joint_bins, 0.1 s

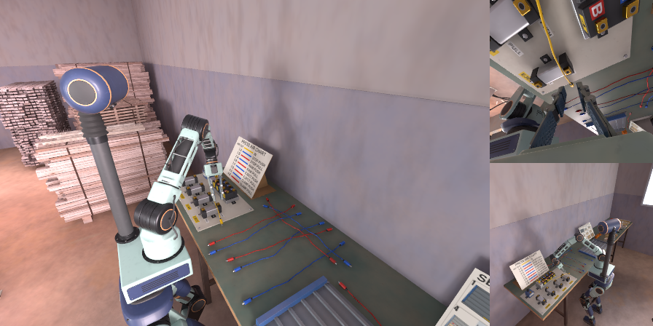R joints -35 45 21 87 -27 79 -12, 371 288 114, -10 -47 -87, 98 -21 0, 28. Torso joints 368. Base. Camera -15 -695 818, 45 78 -43, 86 -50 -2

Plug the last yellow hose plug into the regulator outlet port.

124 135 125 127 123 134 128 51 128 128 128 128
